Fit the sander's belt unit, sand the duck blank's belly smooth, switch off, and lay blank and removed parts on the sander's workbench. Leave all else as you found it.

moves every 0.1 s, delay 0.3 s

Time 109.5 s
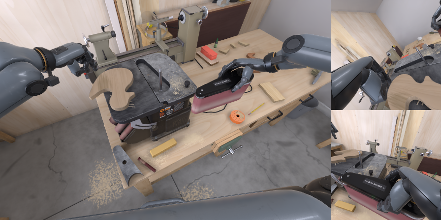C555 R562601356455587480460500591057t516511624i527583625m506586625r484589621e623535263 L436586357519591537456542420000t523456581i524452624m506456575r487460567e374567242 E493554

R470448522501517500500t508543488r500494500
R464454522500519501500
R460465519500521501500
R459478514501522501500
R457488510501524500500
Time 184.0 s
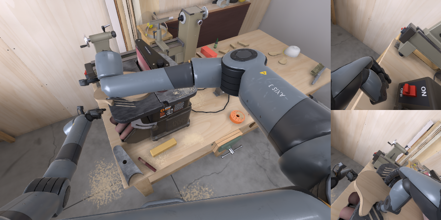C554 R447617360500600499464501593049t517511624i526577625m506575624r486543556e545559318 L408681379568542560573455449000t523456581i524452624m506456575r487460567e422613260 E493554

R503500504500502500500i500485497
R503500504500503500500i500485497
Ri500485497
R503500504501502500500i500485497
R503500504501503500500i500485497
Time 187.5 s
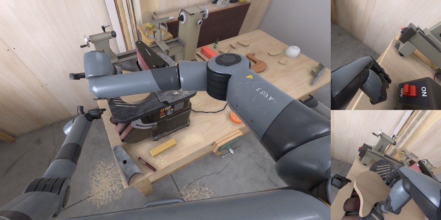C554 R446617363499600500496500600048t516510624i526576624m506574623r486543556e537561317 L408681379568542560573455449000t523456581i524452624m506456575r487460567e423613260 E493554

R504500506500502500500i500485497
R504500505500503499500i500485497
R504500505i501485497
R504500506500502500500i501485497
R504500506500502500500i501485497
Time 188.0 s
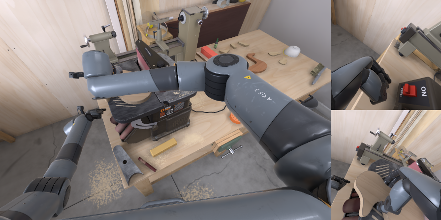C554 R446617364499600499500501600048t516510624i526576625m506574623r486543556e536561316 L408681379568542560573455449000t523456581i524452624m506456575r487460567e423613260 E493554

R504500505501502500500i501485497
R504500505501502500500i501485497
R504500505500502499500i501485497
R504500505500502499500i501485497
R503500505i501485497
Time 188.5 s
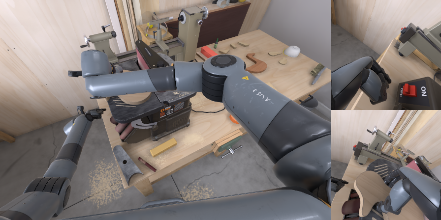C554 R446617365499600500505500600049t516510624i526576625m506574623r486543556e534561316 L409681379568542560573455449000t523456581i524452624m506456575r487460567e423613260 E493554

Ri501485497 L500500500
Ri501485497
Ri501485497
Ri501485497
Ri501485497
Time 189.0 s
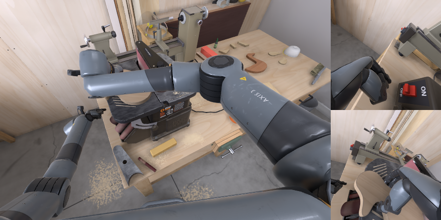C554 R446617365500600500509500600049t517510624i526576624m506574623r486543556e533561315 L408681379568542560573455449000t523456581i524452624m506456575r487460567e422613260 E493554

R503500504i501485497
R504500505500500500500i501485497
R504500505500501500500i501485497
R504500505500502500500i501485497
Ri501485497
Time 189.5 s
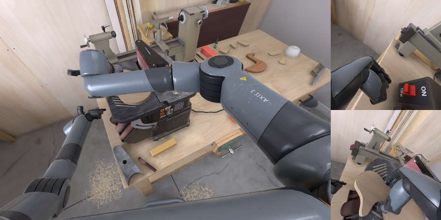C554 R446617365500600500509500600049t517510624i526576624m506574623r486543556e533561315 L408681378568542560573455449000t523456581i524452624m506456575r487460567e422613260 E493554

R504500505500501500500i501485497
R504500505500502500500i501485497e498496501
R504500505501502499500i501485497 L501500501
R504500505501501499500i501485497
R504500505500501500500i501485497
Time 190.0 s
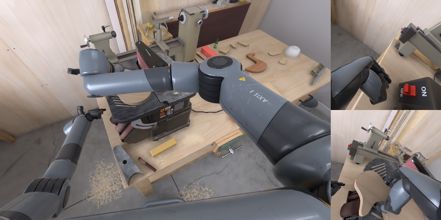C554 R447617366499600499513501599049t517510624i526576624m506574623r486543556e532561315 L408681378568542560573455449000t523456581i524452624m506456575r487460567e422613260 E493554

R504500505500502500500i501485497 L502501501
R504500505500502500500i501485497
R504500505500502500500i501485497 L501500501
R504500505i501485497
R504500505501502499500i501485497
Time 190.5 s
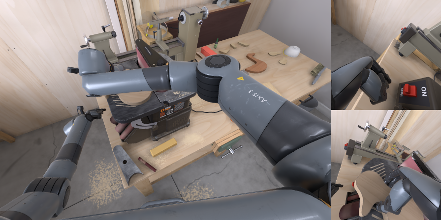C554 R447617367500600500518501598049t517510624i526576624m506574623r486543556e531561315 L408681379568542560573455449000t523456581i524452624m506456575r487460567e423613260 E493554

R504500505i501485497
R504500505500502500500i501485497
R504500505500502500500i501485497
R504500505500502500500i501485497
R504500505500502500500i501485498
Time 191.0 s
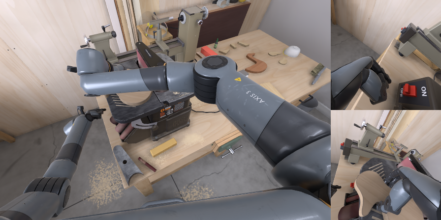C554 R447617368500600500522500598049t517510624i526576624m506574623r486543556e529561314 L408681379568542560573455449000t523456581i524452624m506456575r487460567e423613260 E493554

R504500505500502500500i501485498
R504500505501502500500i501485498
R504500504501502499500i501485497
R504500504500502499500i501485497
R504500505500502500500i501485497
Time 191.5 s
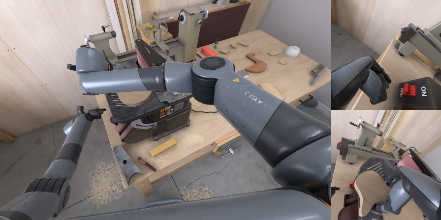C554 R447617368499600499527501596049t517510624i526576625m506574623r486543556e528561314 L408681379568542560573455449000t523456581i524452624m506456575r487460567e423613260 E493554

R504500505500502500500i501485497m499480493
R504500504500502500500i501485497
R504500504500502500500i501485497 L500500500
R504500505500502500500i501485497
R504500504500503499500i501485497
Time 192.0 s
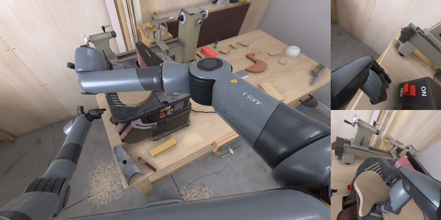C554 R448617369499600500532500595049t517510624i526576625m506574623r486543556e526561313 L408681379568542560573455449000t523456581i524452624m506456575r487460567e422613260 E493554

R505500504500503499500i501485497
R505500504500503500500i501485497
R505500504500503500500i501485497
R505500504500503500500i501485497
R505500504500502500500i501485497
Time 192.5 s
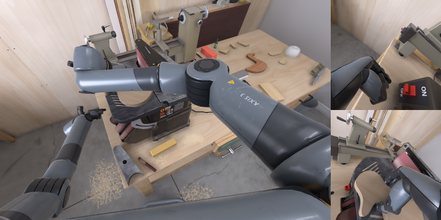C554 R449617369500600500538500592049t517510624i526576624m506574624r486543556e524561312 L408681378568542560573455449000t523456581i524452624m506456575r487460567e422613260 E493554

R506500504500502500500i501485497 L502500501
R506500504500503500500i501485497
R506500504500503500500i501485497
R505500504500503500500i501485497
R505500504500502500500i501485497
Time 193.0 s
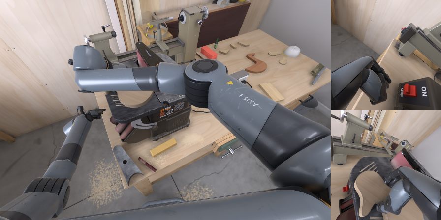C554 R450617370499600500544501590049t517510624i526576624m506574624r486543556e524561312 L408681378568542560573455449000t523456581i524452624m506456575r487460567e423613260 E493554

R505500503500502499500i501485497
R506500503500502499500i501485497
R506500503500502500500i501485497
R506500503500502500500i501485497 L501500501
R506500503500502500500i501485497
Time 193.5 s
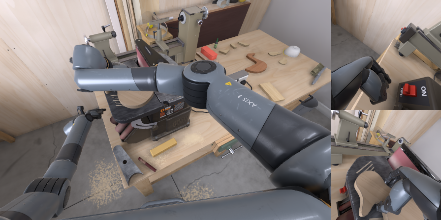C554 R451617370500600500550500587049t517510624i526576624m506574624r486543556e522562311 L408681378568542560573455449000t523456581i524452624m506456575r487460567e423614260 E493554

R506500503500502500500i501485497
R506500503501502500500i501485497
R506500503501502500500i501486497
R506500504500501500500i501486497
R505500504500501500500i501485497m499481493
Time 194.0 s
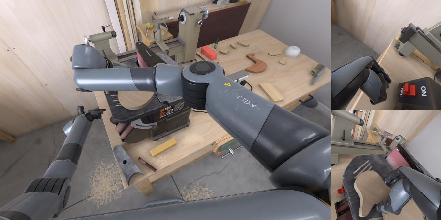C554 R452617370499600500555501584049t517510624i526576624m506573623r486543556e522562311 L409681379568542560573455449000t523456581i524452624m506456575r487460567e423613260 E493554

R504500505500501499500i501485497m499481493
R504500505500501499500i501486497m499481493
R504500505500501500500i501486497m499481493
Ri501486497m499481493 L500501501
R504500504500500500500i501486497m499481493
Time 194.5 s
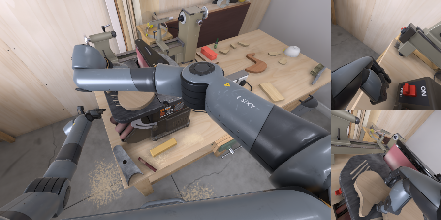C554 R453617370500600500559500581049t517510624i526576624m506573623r486543556e521562311 L408681379568542560573455449000t523456581i524452624m506456575r487460567e423613260 E493554

R504500504501501500500i501486497m499481493
Ri501486497m499481493
Ri501486497m499481493
Ri501486497m499481493
Ri501486497m499481493
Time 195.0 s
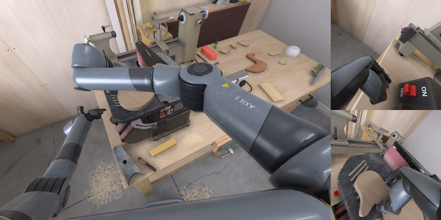C554 R453617370499600500561500579049t517510624i526576624m506573623r486543556e520562310 L408682379568542560573455449000t523456581i524452624m506456575r487460567e422613260 E493554

Ri501486497m499481493
Ri501486497m499481493
R504500504i501485497m499481493 L502498501
R504500504500500500500i501486498 L503496502
Ri501486498 L504495503
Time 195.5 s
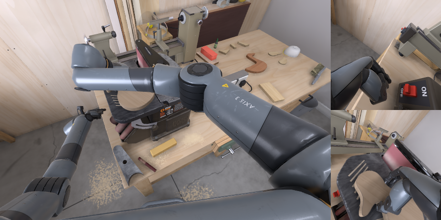C554 R453617370499600500562500579049t517510624i526576624m506573623r486543556e520562310 L408681379568542560573455449000t523456581i524452624m506456575r487460567e422613260 E493554

R504500504500501500500i501486497m499481493 L504494504
R505500504i501485497m499481493 L505494505
R505500504500501500500i501485497m499481493 L505494504
R505500504i501486497m499481493 L505493504
R505500504501501499500i501486497m499481493 L505493504
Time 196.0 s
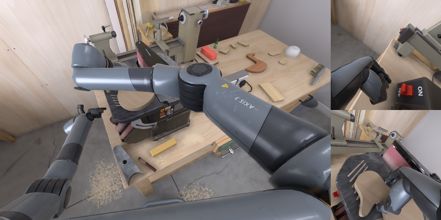C554 R453617370499600500563501578049t517510624i526576624m506573623r486543556e520562310 L409679380568542560573455449000t523456581i524452624m506456575r487460567e423614260 E493554

R505500504501501499500t501545488i501486498 L505493504e499500499
R505500504500501500500i501486498 L505493504
R505500504500501500500i501486498 L505493504
Ri501486497m499481493 L507494504
R505500504500500500500i501486497m499481493 L507495505
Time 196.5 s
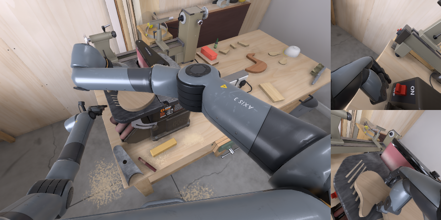C554 R454617370500600500565500576049t516509624i526576624m506573623r486543556e519562310 L412676381568542560573455449000t523456581i524452624m506456575r487460567e424614259 E493554

R505500504500501500500i501486497m499481493 L508496506
Ri501486497m499482493 L508498506
R504500504501501500500i501486498 L509499505
Ri501486498 L508500504
R505500503i501486498 L509500505
